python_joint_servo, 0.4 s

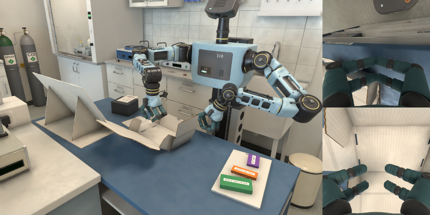R joints 89 28 -94 90 89 -85 -24, 495 -83 954, 0 0 -100, 7 100 0, 29, tips 19 -23 109, 19 22 109, -19 22 109, -19 -22 109. L joints 25 57 -48 140 60 -75 -30, 330 93 912, 13 -43 -89, 14 90 -42, 0, tips 19 5 109, 19 -8 109, -19 -6 109, -19 7 109. Torso joints 719. Base. Camera 1176 582 1407, -69 -62 -38, -67 74 1
right.servo_j([1.556, 0.481, -1.648, 1.565, 1.555, -1.488, -0.412])
right.gripper.move(0.029)
right.move_thumb(0.019, -0.023, 0.109)
right.move_index(0.019, 0.022, 0.109)
right.move_middle(-0.019, 0.022, 0.109)
right.move_ring(-0.019, -0.022, 0.109)
left.servo_j([0.440, 0.996, -0.833, 2.441, 1.054, -1.304, -0.520])
left.gripper.move(0.000)
left.move_thumb(0.019, 0.005, 0.109)
left.move_index(0.019, -0.008, 0.109)
left.move_middle(-0.019, -0.006, 0.109)
left.move_ring(-0.019, 0.007, 0.109)
torso.move(0.719)
base.move(0.000, 0.000, 0.000)

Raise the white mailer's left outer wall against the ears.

right.servo_j([1.587, 0.606, -1.654, 1.554, 1.583, -1.499, -0.550])
left.servo_j([0.497, 0.541, -1.175, 2.346, 0.451, -1.424, -0.320])
left.move_thumb(0.019, 0.004, 0.108)
left.move_index(0.019, -0.006, 0.108)
left.move_middle(-0.019, -0.005, 0.108)
left.move_ring(-0.019, 0.005, 0.107)
